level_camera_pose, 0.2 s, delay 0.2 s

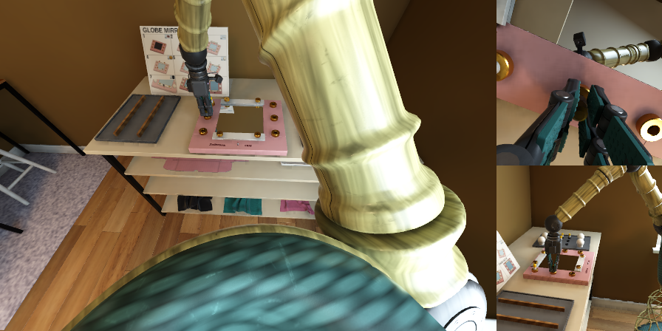R -181 456 652, 0 100 0, 8 0 -100, 12. Base. Head -19 52. Camera 521, 0 79 61, 100 0 0
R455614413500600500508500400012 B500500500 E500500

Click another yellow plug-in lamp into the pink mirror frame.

R455618413500600500508500400000
